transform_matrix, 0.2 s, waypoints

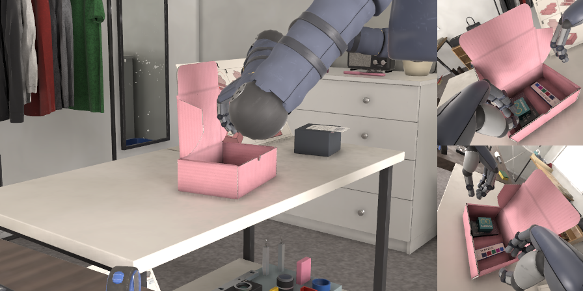R 536 -68 178, -4 6 -100, 47 88 3, 30, tips 15 24 124, 21 69 125, 4 69 125, -12 70 121, -28 72 109. L 461 112 165, 5 -28 -96, -99 -12 -2, 4, tips 15 -37 124, 21 -57 125, 4 -57 125, -13 -57 122, -28 -59 110. Base. Camera -440 1198 413, 66 -73 -21, -74 -67 0
right matrix: -0.883 0.468 -0.043 0.536 0.466 0.883 0.057 -0.068 0.065 0.030 -0.997 0.178; gripper: 0.030; thumb: 0.015 0.024 0.124; index: 0.021 0.069 0.125; middle: 0.004 0.069 0.125; ring: -0.012 0.070 0.121; little: -0.028 0.072 0.109
left matrix: 0.108 -0.993 0.053 0.461 -0.952 -0.118 -0.283 0.112 0.288 -0.020 -0.958 0.165; gripper: 0.004; thumb: 0.015 -0.037 0.124; index: 0.021 -0.057 0.125; middle: 0.004 -0.057 0.125; ring: -0.013 -0.057 0.122; little: -0.028 -0.059 0.110
base: 0.000 0.000 0.000

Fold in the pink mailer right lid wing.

right matrix: -0.814 0.560 -0.152 0.546 0.549 0.828 0.112 -0.079 0.189 0.008 -0.982 0.199
left matrix: -0.040 -0.999 0.031 0.469 -0.974 0.033 -0.225 0.102 0.224 -0.039 -0.974 0.159; thumb: 0.015 -0.038 0.124; middle: 0.004 -0.056 0.125; ring: -0.013 -0.058 0.122; little: -0.028 -0.060 0.110
